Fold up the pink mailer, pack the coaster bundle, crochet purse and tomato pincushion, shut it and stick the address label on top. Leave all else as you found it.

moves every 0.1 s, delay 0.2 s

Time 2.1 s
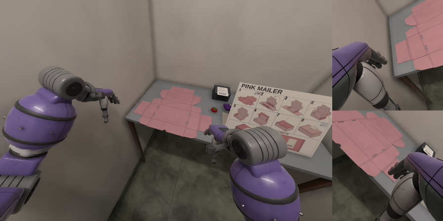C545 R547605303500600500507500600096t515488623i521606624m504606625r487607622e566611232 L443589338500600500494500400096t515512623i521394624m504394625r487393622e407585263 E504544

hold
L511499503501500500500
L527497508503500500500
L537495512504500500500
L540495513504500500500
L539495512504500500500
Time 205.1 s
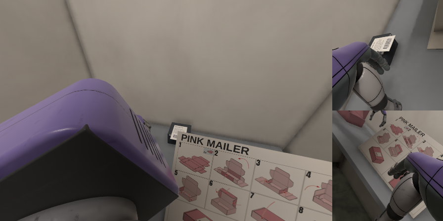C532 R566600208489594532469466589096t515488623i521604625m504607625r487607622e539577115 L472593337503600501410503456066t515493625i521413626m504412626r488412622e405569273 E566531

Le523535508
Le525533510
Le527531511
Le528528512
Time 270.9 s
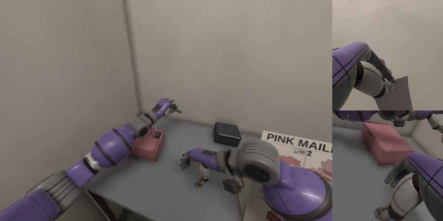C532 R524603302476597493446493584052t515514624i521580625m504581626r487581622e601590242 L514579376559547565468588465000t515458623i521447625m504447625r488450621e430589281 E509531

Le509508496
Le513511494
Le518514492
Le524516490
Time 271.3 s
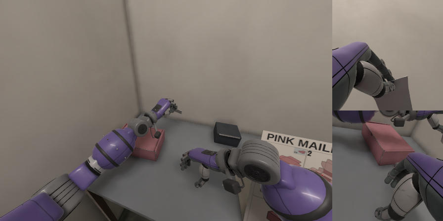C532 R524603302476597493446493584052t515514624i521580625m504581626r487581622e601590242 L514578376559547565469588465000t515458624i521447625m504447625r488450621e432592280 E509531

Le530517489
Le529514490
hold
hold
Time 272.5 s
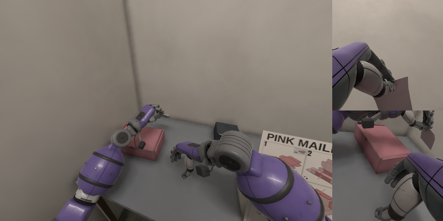C532 R513602311477597494455495589052t515513624i521580625m504581626r487581622e589593254 L494581366557544569477589461000t515458624i521447625m504447625r488450621e435607260 E509531

R481493542496500496500 L462506481499496496500
R490492547494496495500 L463506482499496496500e482501470
R495491549494495495500 L471505485499496497500e489501475
R496491547494495495500 L481503489500497498500
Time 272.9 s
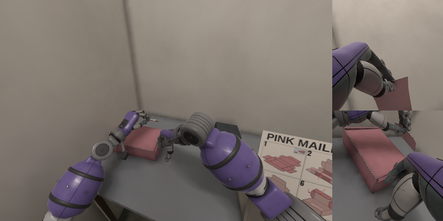C532 R500599326482598491461502592052t515513624i521580625m504581626r487581622e572587270 L478584357555542572485590459000t515458624i521447625m504447625r488450621e424608247 E509531

R497493539495496496500 L490501494
R498494529497497498500
R500497515499498499500
R501499505
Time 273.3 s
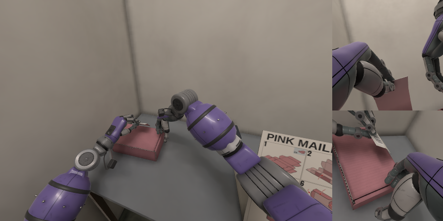C532 R498595345491597479455515588052t515513624i521580625m504581626r487581622e560573282 L468585352554541574490590458000t515458624i521447625m504447625r488450621e421609239 E509531

hold
hold
L503509502
R498501501 L505518503499501500500
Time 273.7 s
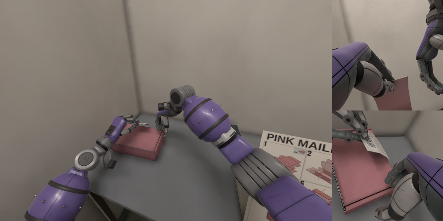C532 R498594349492597478454516587052t515513624i521580625m504581626r487581622e558569284 L468585352554541574490590458000t515458624i521447625m504447625r488450621e421609239 E509531

R488503506 L503520499
R477506511e481489506 L499519493
R472507512e481482508 L497518489
R472508512501501501500e481480508 L497519487
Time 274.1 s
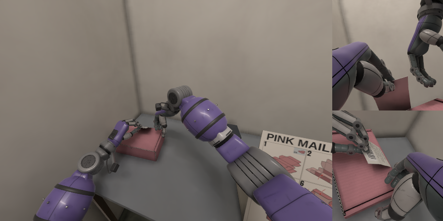C532 R494595351492597478454516587052t515513624i521580625m504581626r487581622e555569284 L469592352554541573490590457000t515458624i521447625m504447625r488450621e426611238 E509531

R472508510502501502500e482484505 L497516488
R472509507504501502500e483488504 L497513489
R477509505e487491501 L498510491
R484507504503500501500e491493501 L498508494
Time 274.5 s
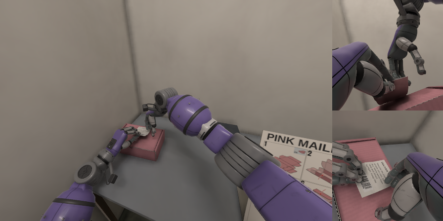C532 R482599355491597479454514588052t515513624i521580625m504581626r487581622e547561288 L468599347554541573490590457000t515458624i521447625m504447625r488450621e432614231 E509531

R491510502e496496501 L499505497
R497512501e501499499
R500515500e502500500
R500514500m500500499e502500500
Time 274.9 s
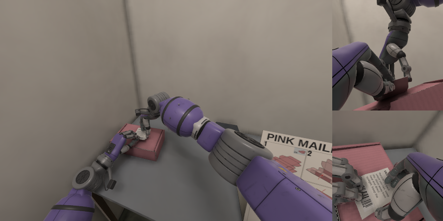C532 R476603357490598483454511588052t515513624i521580625m504581626r487581622e542557288 L467602344554541573490590457000t515458624i521447625m504447625r488450621e435615228 E509531

R501514499r500501500e501502499
Rm500503501
R502512498r500503501
Rm499505502
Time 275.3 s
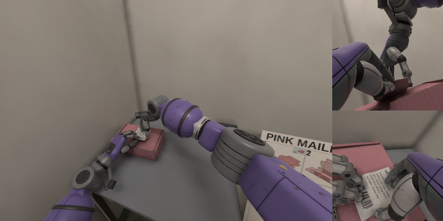C532 R475605358489598486454508588051t515513624i521580625m504578624r488578620e543556289 L467602345554541573490590457000t515458624i521447625m504447625r488450621e435615228 E509531

Rr500504502 Lt501492497i500506497m500503498
Rm499506503r500505502 Lt500497499i500502499m500501499
Lt500501500i500499500m500499500r500499500
Rt500502500m499507503r500506502 Lt500501500i500498500m500498500r500498500
Rm499507503 Lt500502500i500498500m500498500r500497500
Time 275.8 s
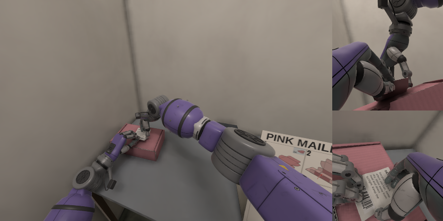C532 R475605358489598486454508588051t515512624i521580625m504578624r488579621e543556289 L467602345554541573490590457000t515459624i521447625m504447625r488450621e435615228 E509531

Rm499508503r500506502 Lt500502500i500497500m500497500r500497500
Rt499501500r500507502 Lt500506500i500494500m500494500r500493500
Rm499508503 Lt501512499i500490500m500490500r500491500
Rm499509503 Lt501513499r500491500
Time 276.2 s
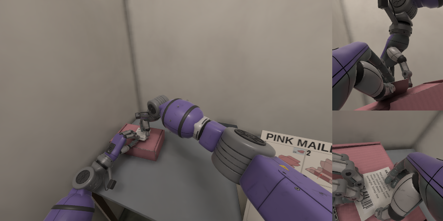C532 R475605358489598486454507588051t515513624i521580625m504578624r488579621e543557289 L467602345554541573490590457002t515461624i521445625m504445625r488448621e434615228 E509531

Rr500507501 Lt501510499r499491501
Rm499510503r500508501 Lt501506500
Rt501500500r499508501
Rm498511503 Lt501503501r500499500
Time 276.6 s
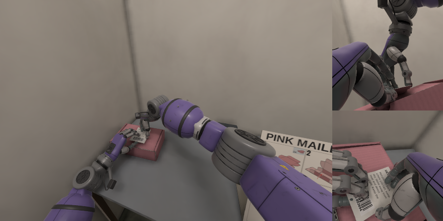C532 R475605358489598486454507588050t514514624i521580625m504578625r488579622e543556289 L467602345554541573490590457023t514474623i521435625m504435625r488437621e435615229 E509531

Rr499508501 L499500500
Rt500499500r499509501 L499500499t501502501
Rm499511503 L498500494t501500500
Rm499512503r500509501 L496500487t502499500
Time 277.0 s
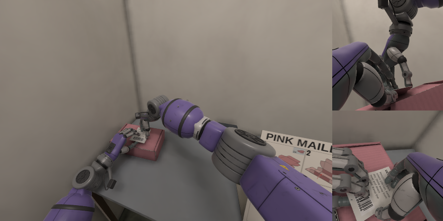C532 R475605358489598486454507588050t515514624i521580625m504579625r487580622e543557289 L467602345554541573490590457026t515475624i521435625m504435625r487434622e434615229 E509531

L493500476500500499500t503498500
Rm499514503r499510501 L490499469t504498500
Rr499505500 L494500479t501497500
hold
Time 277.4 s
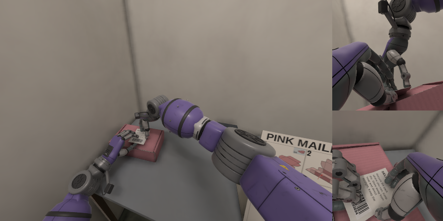C532 R475605358489598486454507588052t515513624i521580625m504580625r488583622e543556289 L466601339554541574490590458025t514475625i521435625m504435625r487434622e435615223 E509531

Rr499502500 L500502502
Rm499510503r499501500 L499501502t499499500
Rm499510503r499501500
Rr499500500
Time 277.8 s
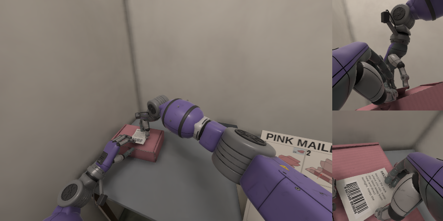C532 R475605358489598486454507588052t515513624i521580625m504581625r488585622e543557289 L465601334554541574490590458023t516472625i521435625m504435625r487434622e434614217 E509531

Rr499499500 L500502503
Rm499509503r500498500
hold
Rr500497500 L500501502
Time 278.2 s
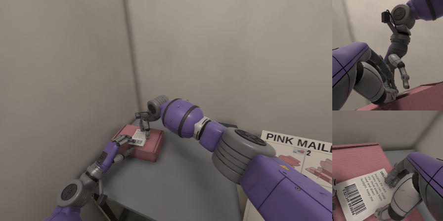C532 R475605358489598486454507588052t515513624i521580625m504581625r487585622e543557289 L465601334554541573490590458022t515472625i521435625m504435625r487434622e434614218 E509531

Rm498510503
Rr500498500
R503509498494501498500 L496500497t500506500i500494501m500494501r500494500
R503502498491502496500e487488501 L489500490t500512500i500488501m500489501r500489500
R499498490m498508503e497485503 L485499485t500516500i500484500m500484500r500488500
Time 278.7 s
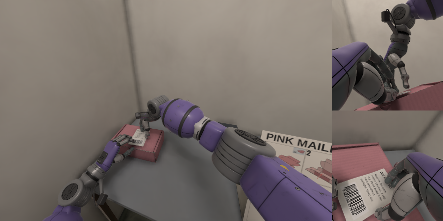C532 R475605358488598486454507588052t515513624i521580625m504581625r487582622e543557289 L465602334554541573490590458022t515472625i521435625m504435625r487434622e435614218 E509531

R494500475498501499500e520492503 L485499485t500514500i500486500m500486500r500487500
R491504466501500501500m500502501e528500501 L488499485r500491500
R494509475m501497500e516505499 L490499488
R497513488m502495500e504507498 L492499491
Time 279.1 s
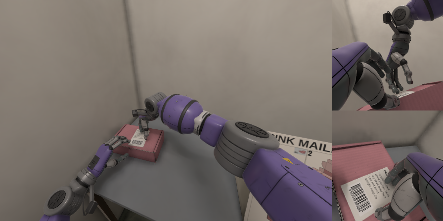C532 R474603352491598482456513589057t515513624i521580625m502590628r487581622e546552289 L459601328554541573490590457053t515487625i521419626m504419625r487421622e433613211 E509531

R499515495m502493500e500507498 L495501496
R500515496m502491500
R500508495m502490500
R499501491496499500500m502489501
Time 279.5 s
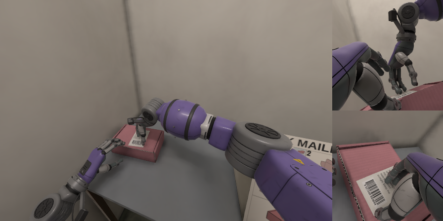C532 R472604347489598485456509589056t515513624i521580625m502589626r487581622e550553290 L456601324554541573490590458060t515491625i521416626m503416626r487416622e433612208 E509531

R497500477499500501500m501490501
R496501468502500502500
R497506476m500501499
R499510491m499503499
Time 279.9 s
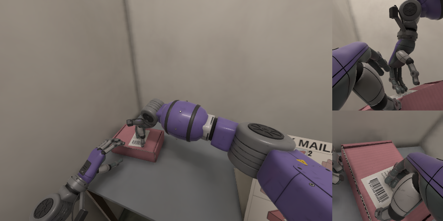C532 R472604342489598485455509589051t515513624i521580625m505578626r487581622e553553289 L456601324554541573490590457060t515491625i521416626m503416626r487416622e433612207 E509531

R499511498499500500500m499504499
hold
R500504498m500505501r501500501
R500498498m500506501
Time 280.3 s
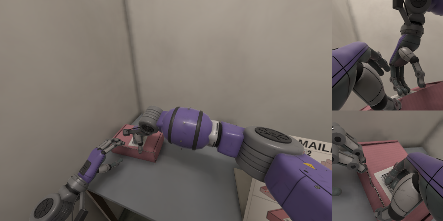C532 R471606337487598488455505589050t515513624i521580625m504577624r487581621e556555289 L456601324554541573490590458060t515491625i521416626m503416626r487416622e433612208 E509531

R500497499m500505501
R500498500m500503501
Rm500499500
Rm500498500
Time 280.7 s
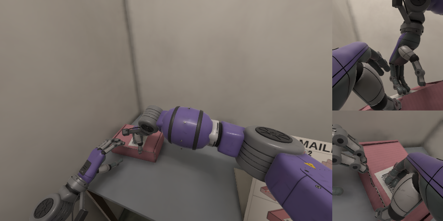C532 R471605336488598487455506589053t515513624i521580625m504582625r488581622e557555289 L456601324554541573490590457060t515491625i521416626m503416626r487416622e433612208 E509531

hold
hold
Rm500499500 L500500499
hold
L500500499
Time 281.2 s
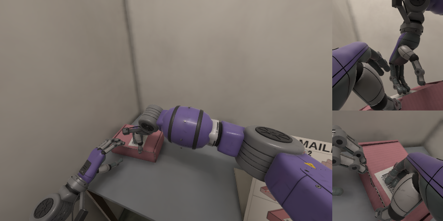C532 R471605336487598486455507589052t515513624i521580625m504581625r488581622e557555289 L456601324554541573490590457060t515491625i521416626m503416626r487416622e433612208 E509531

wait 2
R501497500i500501500m500501500r500501500 L499500499t500501500r500499500
R508480499496500498500t500494500i500507500m500506500r500506500 L496498495t500506500i500494500m501494500r500493500
R517463496493500497500t500488500i500512500m500512500r500512500 L493496490t500512500i500488500m501488500r500488500
R527467487t500484500i500516500m500516500r500516500 L491495488t500514500i500486500m500486500r500486500
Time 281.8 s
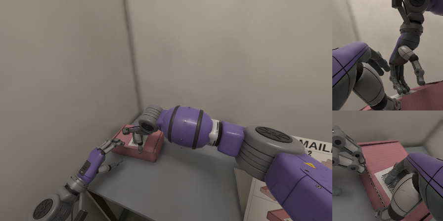C532 R471604336487598486455507589052t515513624i521580625m504581625r488581622e557555289 L456601323554541573490590457060t515491625i521416626m503416626r487415622e433612207 E509531

R535480477501501501500t500486500i500513500m500513500r500513500 L491496489
R541488472504503503500t500492500 L491496489
R542492470504503504500 L492495489
R543493469504503503500e553501477 L494497493
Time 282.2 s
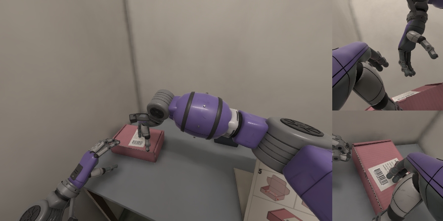C532 R482592330489598482456512589084t515497625i521597625m504596625r488597622e568549288 L452599319554541573490590457089t515505625i521401626m504402626r487401622e432610203 E509531

R542494469504503503500e550499474
R534495475503502503500
R525497482502501502500
R513498490
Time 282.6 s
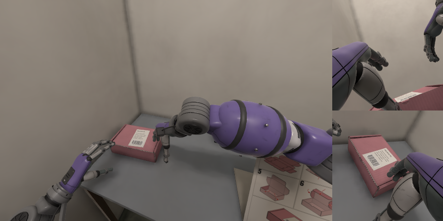C532 R500588318483598490460502592090t515494625i521599625m504599625r488599622e590550278 L449597316554541573490590457091t515506625i521400626m504401626r487400622e431609200 E509531

hold
R500500500499500500500
hold
hold
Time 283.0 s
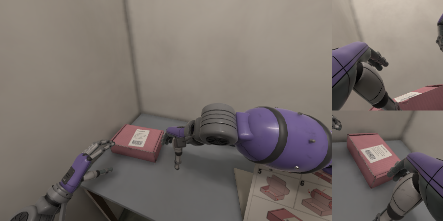C532 R507587313481598493461499592090t515494625i521599625m504599625r488599622e598550273 L449597316554541573490590457091t515506625i521400626m504401626r487400622e431609200 E509531

hold
hold
hold
hold
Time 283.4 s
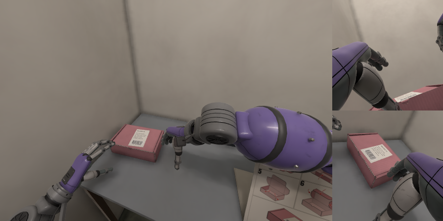C532 R507587313481598492461500592090t515494625i521599625m504599625r488599622e598550273 L450597316554541573490590457091t515506625i521400626m504401626r487400622e431609200 E509531

hold
hold
hold
hold
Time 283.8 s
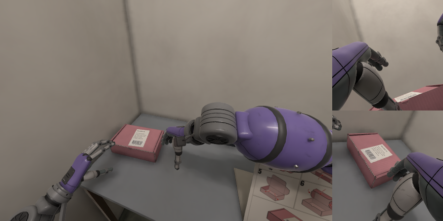C532 R507587313481598492461500592090t515494625i521599625m504599625r488599622e598550273 L450597316554541573490590457091t515506625i521400626m504401626r487400622e431609200 E509531

done
